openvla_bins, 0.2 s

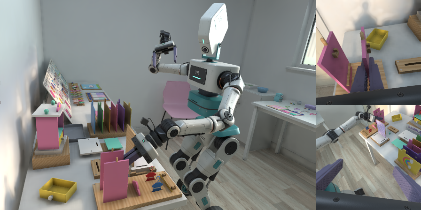R 43 -268 1345, -3 84 -55, -93 18 32, 128. L -164 235 755, -81 56 -18, -40 -30 86, 5. Base. Camera 1305, 9 -95 -29

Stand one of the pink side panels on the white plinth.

128 128 128 128 128 128 255 129 117 125 128 128 128 0 128 128 128
